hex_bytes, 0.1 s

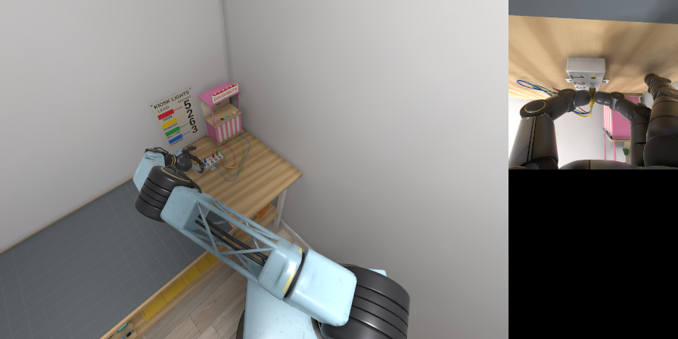R -289 925 748, 52 69 50, -68 -2 74, 4, tips 0 -16 159, 30 94 176, 0 11 162, -30 94 177. Camera 968, 0 80 60, 100 0 0

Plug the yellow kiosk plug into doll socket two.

8057F97F1806878800FFF80080080080080080080080C80D800800800
